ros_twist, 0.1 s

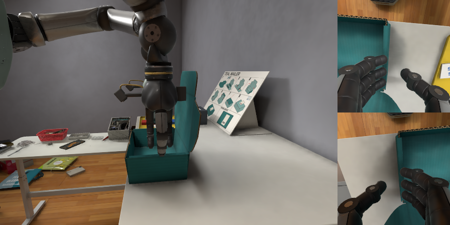R 567 -110 105, 1 1 -100, 1 100 1, 24, tips 0 -22 145, 23 20 147, 0 20 147, -23 20 146. L 565 146 104, 1 0 -100, -1 100 0, 23, tips 0 21 145, 23 -20 147, 0 -20 146, -23 -20 146. Base. Camera 538 -509 269, 12 97 -22, 99 -12 -1

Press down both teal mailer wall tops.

right_twist: {linear: {x: 0.003, y: -0.005, z: -0.003}, angular: {x: 0.00, y: 0.00, z: 0.00}}
right_gripper: {position: 0.024}
right_thumb: {thumb_x: 0.000, thumb_y: 0.000, thumb_z: 0.000}
right_index: {index_x: 0.000, index_y: 0.000, index_z: 0.000}
right_middle: {middle_x: 0.000, middle_y: 0.000, middle_z: 0.000}
right_ring: {ring_x: 0.000, ring_y: 0.000, ring_z: 0.000}
left_twist: {linear: {x: 0.003, y: -0.004, z: -0.001}, angular: {x: 0.00, y: 0.00, z: 0.00}}
left_gripper: {position: 0.023}
left_thumb: {thumb_x: 0.000, thumb_y: 0.000, thumb_z: 0.000}
left_index: {index_x: 0.000, index_y: 0.000, index_z: 0.000}
left_middle: {middle_x: 0.000, middle_y: 0.000, middle_z: 0.000}
left_ring: {ring_x: 0.000, ring_y: 0.000, ring_z: 0.000}
cmd_vel: {linear: {x: 0.000, y: 0.000}, angular: {z: 0.00}}
